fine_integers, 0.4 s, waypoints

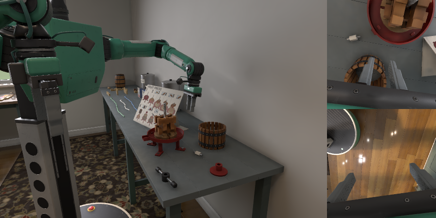R 362 -452 387, 0 0 -100, 81 -58 -1, 110. L 544 299 215, -10 -8 -99, -58 81 0, 29. Base. Camera 683 -772 512, -25 93 -27, 97 25 -3
36224,-45203,38655,-27882,-14370,44,11000,54432,29903,21483,9257,-28747,639,2939,0,0,0

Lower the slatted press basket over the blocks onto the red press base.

36206,-45177,38677,-27882,-14368,35,11000,69686,28780,16058,9623,-29922,120,2939,12,-12,-1
